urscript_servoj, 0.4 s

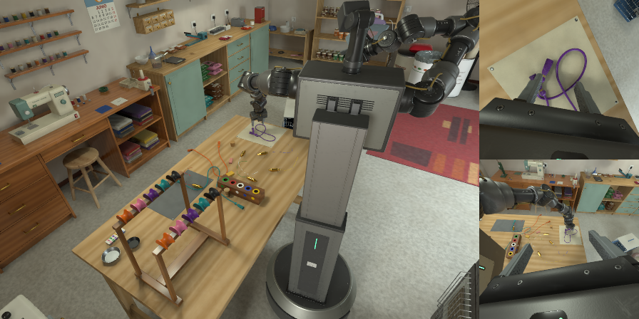R joints 119 24 -73 142 -48 -11 -51, 329 60 652, 20 85 -50, 96 -7 27, 110. L joints 65 45 -110 53 -33 -8 -39, 598 555 76, 32 18 -93, 60 -80 6, 63. Torso joints 938. Base. Camera -1040 -24 1112, 72 32 -61, 38 -93 -5
servoj([2.0696, 0.4241, -1.2711, 2.4863, -0.8335, -0.1937, -0.8886]) # right
rq_move(0) # right
servoj([1.1339, 0.7868, -1.9215, 0.9206, -0.5739, -0.1327, -0.6820]) # left
rq_move(110) # left
set_torso([0.938])
set_base([0.000, 0.000, 0.0000])

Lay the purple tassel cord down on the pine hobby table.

servoj([2.0689, 0.4252, -1.2712, 2.4853, -0.8335, -0.1926, -0.8903]) # right
servoj([1.2948, 0.9875, -1.8780, 1.3381, -0.7559, -0.3013, -0.6008]) # left
rq_move(40) # left
set_base([0.000, 0.000, -0.0003])
